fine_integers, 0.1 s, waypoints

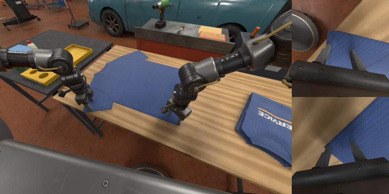R 435 -78 23, 0 0 -100, 66 75 0, 55. L 424 411 23, 0 0 -100, 93 36 0, 55. Base. Head 12 52. Camera 124 16 560, 61 12 -78, 20 -98 0
43490,-7805,2265,11008,29395,30,5457,42400,41087,2252,17783,25888,-30,5499,0,0,0,2024,8989

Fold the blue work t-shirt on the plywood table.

43526,-7803,1484,10975,29402,36,5457,42419,41106,1477,17794,25878,-29,5499,1,0,0,2008,8989
